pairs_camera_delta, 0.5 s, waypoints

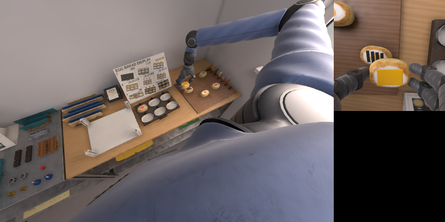R 152 -227 979, 1 49 87, -88 41 -22, 72, tips 0 -48 177, 15 47 179, -15 46 178. Base. Head -31 60. Camera 853, 0 -49 -87

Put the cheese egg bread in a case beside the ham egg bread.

position x=-111 y=+55 z=-16 rotation rx=-0.4 ry=-0.8 rz=-1.2 grip=-3 thumb thumb_x=+0 thumb_y=+2 thumb_z=+0 index index_x=+0 index_y=-1 index_z=+0 middle middle_x=+0 middle_y=-1 middle_z=+0 | base forward=+0 left=+0 turn_left=+0.0
